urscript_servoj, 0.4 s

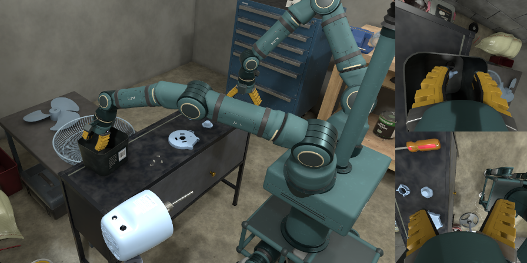R joints -10 34 2 118 139 -40 121, 480 -109 884, 1 -7 -100, -97 -26 0, 87. L joints 18 69 -4 39 -35 48 -86, 756 469 822, 27 31 -91, 95 8 31, 43. Torso joints 52. Camera -158 988 1614, 51 -63 -59, -75 -66 6
servoj([-0.1788, 0.5988, 0.0374, 2.0536, 2.4345, -0.6975, 2.1133]) # right
rq_move(0) # right
servoj([0.3196, 1.1979, -0.0779, 0.6755, -0.6062, 0.8390, -1.5017]) # left
rq_move(130) # left
set_torso([0.052])

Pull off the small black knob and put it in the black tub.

servoj([-0.1789, 0.6001, 0.0375, 2.0519, 2.4347, -0.6980, 2.1130]) # right
servoj([0.2657, 0.9856, -0.0833, 0.8601, -0.6066, 0.8842, -1.4885]) # left
rq_move(12) # left
